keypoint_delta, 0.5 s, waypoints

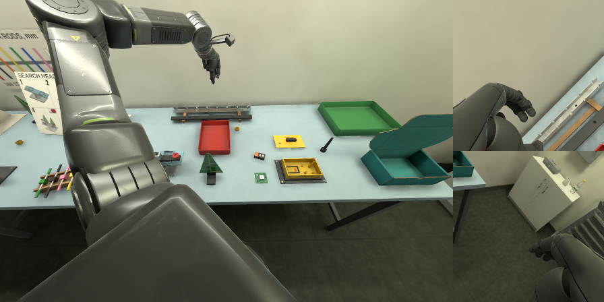R 554 290 -231, 0 100 1, 92 0 39, 96, tips 15 -12 123, 21 106 124, 4 106 125, -13 107 122, -28 104 102. L -58 323 683, 0 100 0, -19 0 -98, 35, tips 15 -22 124, 24 -72 125, 6 -72 125, -10 -40 66, -21 -39 60. Base. Head 45 50. Camera 573, -1 78 63, 100 1 0

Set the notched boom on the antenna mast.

R500500500500500500500500500 L467683576513499494488499505t500500500i500500500m501500500r500500500l500500500 B500500500
